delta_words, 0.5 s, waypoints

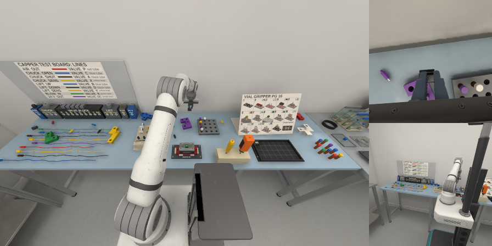R 49 616 777, 2 96 28, 100 -1 -5, 11. Base. Head -90 46. Camera 738, 0 72 70, 100 0 0

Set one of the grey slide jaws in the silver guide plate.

R right 1 tipaway 0 close 11 B581500502 E501500
